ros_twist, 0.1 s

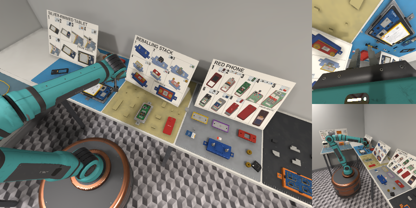R 490 93 125, 26 42 -87, -86 51 0, 23. Camera 108 -433 780, 49 29 -82, 58 -81 6

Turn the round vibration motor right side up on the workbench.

twist: {linear: {x: -0.008, y: 0.038, z: -0.001}, angular: {x: 0.00, y: 0.00, z: 0.00}}
gripper: {position: 0.023}
